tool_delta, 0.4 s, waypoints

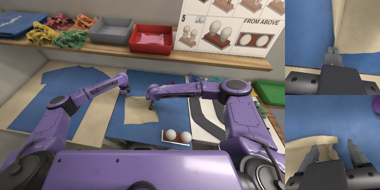R 80 645 380, 5 94 35, 100 -3 -7, 71. L -135 674 423, 0 100 0, -19 0 -98, 2. Base. Head 0 57. Camera 694, 0 84 54, 100 0 0

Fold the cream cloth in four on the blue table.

R505504501507493463496 L500500500500500500502 B500500500 E501500
